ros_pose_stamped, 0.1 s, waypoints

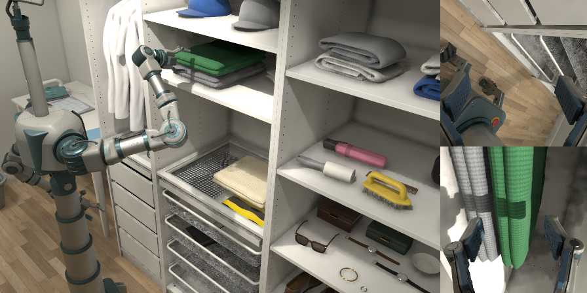R 547 -132 1604, 94 14 -30, 29 5 95, 71. L 210 299 680, 63 -27 -73, 56 -50 66, 96. Base. Camera -333 -1508 2133, 53 69 -50, 79 -61 0
right_pose: {position: {x: 0.5468, y: -0.1317, z: 1.6042}, orientation: {x: 0.523, y: 0.613, z: 0.449, w: 0.387}}
right_gripper: {position: 0.0714}
left_pose: {position: {x: 0.2102, y: 0.2986, z: 0.6799}, orientation: {x: 0.833, y: 0.415, z: 0.238, w: 0.279}}
left_gripper: {position: 0.0960}
base: {forward: 0.0000, left: 0.0000, turn_left: 0.000}

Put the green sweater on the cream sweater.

right_pose: {position: {x: 0.5809, y: -0.1313, z: 1.5985}, orientation: {x: 0.516, y: 0.611, z: 0.458, w: 0.390}}
left_pose: {position: {x: 0.2096, y: 0.2988, z: 0.6796}, orientation: {x: 0.833, y: 0.415, z: 0.237, w: 0.278}}
base: {forward: 0.0000, left: -0.0003, turn_left: 0.000}
